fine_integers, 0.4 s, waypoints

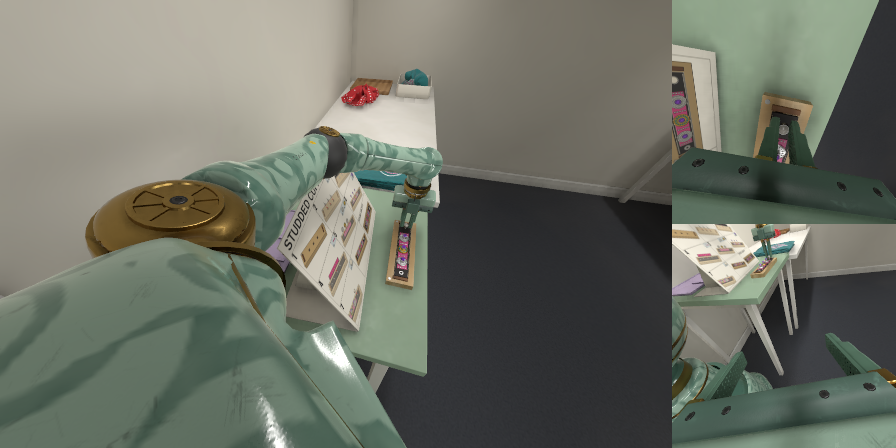R 276 -215 70, 42 81 -42, 89 -45 3, 110. L 569 428 42, 0 0 -100, 70 -71 0, 14. Base. Head 60 45. Camera 109 71 570, 35 62 -70, 87 -50 0
27647,-21512,7044,-19184,-12123,-12510,11000,56937,42826,4199,29040,11859,18,1392,0,0,0,10485,7790

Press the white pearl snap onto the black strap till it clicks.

27624,-21511,7046,-19182,-12124,-12512,11000,56953,42861,3479,29048,11853,23,0,0,4,3,10477,7790
